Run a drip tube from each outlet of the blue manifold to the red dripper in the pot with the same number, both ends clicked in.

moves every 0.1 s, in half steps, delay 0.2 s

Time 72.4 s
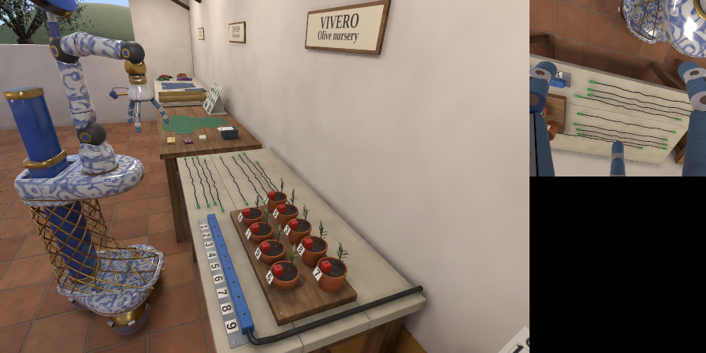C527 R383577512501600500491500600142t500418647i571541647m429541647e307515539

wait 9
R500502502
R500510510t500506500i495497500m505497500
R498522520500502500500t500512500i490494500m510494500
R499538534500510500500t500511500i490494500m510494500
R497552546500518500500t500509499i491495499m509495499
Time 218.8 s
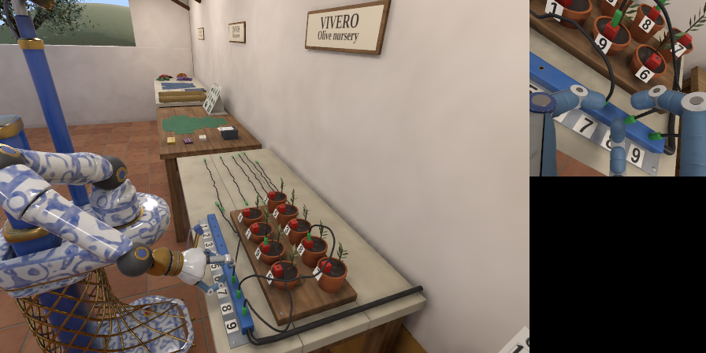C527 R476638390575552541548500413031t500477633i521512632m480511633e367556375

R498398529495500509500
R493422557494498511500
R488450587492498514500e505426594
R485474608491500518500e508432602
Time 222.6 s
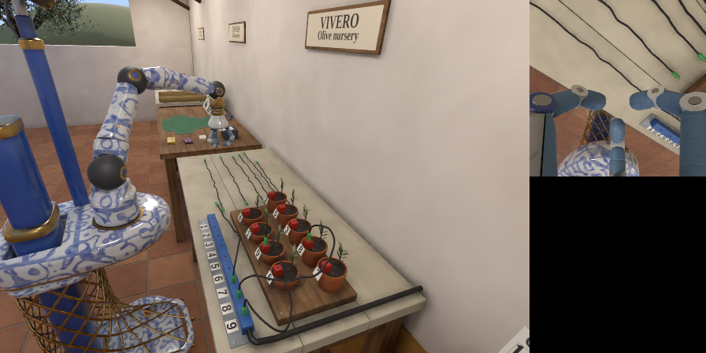C527 R450614549500600500549500413030t500477633i520511632m480511633e383537503

R500498500
R498492499501496498500
R497484501501490496500
R495472502502486494500e482492491
R491460501504480491500e473486486
R489448500505474487500e467478475
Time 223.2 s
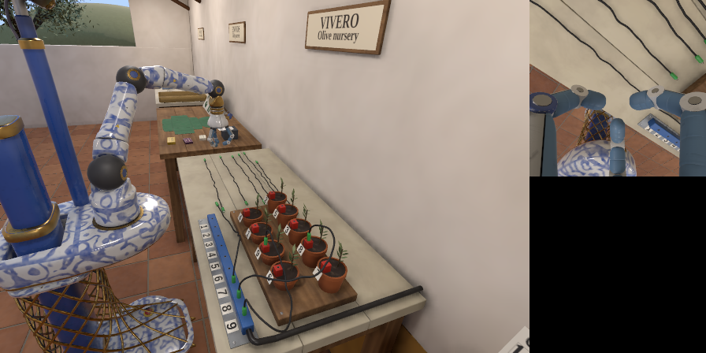C527 R450611549502600501553500415030t500477633i520511632m480511633e381535502

R488438498506468485500e465476469
R484432496506462483500e461472462
R481424493507458481500e460470453
R483420487507456481500e466470444
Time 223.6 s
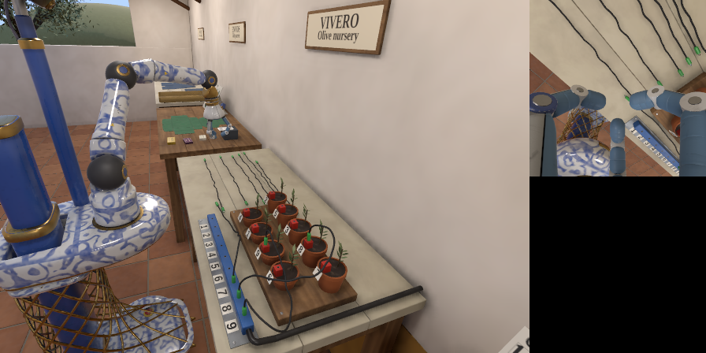C527 R447599550512599507570497429030t500477633i520511632m480511633e373530494

R486420482507452481500e470468437
R488424476506448479500e477468431
R491432469505446481500e486470424
R498444465505446482500e501472423
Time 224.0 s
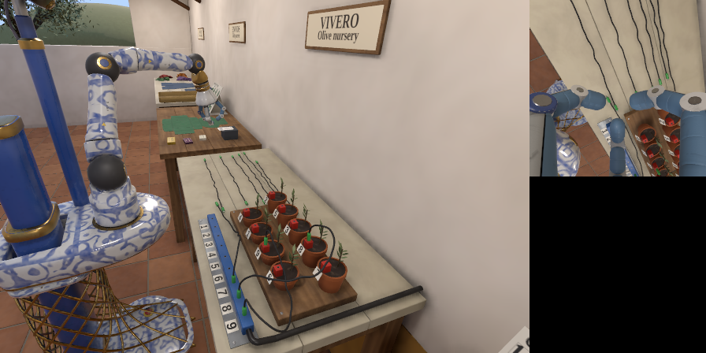C527 R443579546523595521592486463030t500477633i520511632m480511633e366522480

R505458465504444484500e514476424
R511476466501442485500
R517496468499440487500e542484435
R520512476496436488500e554488443
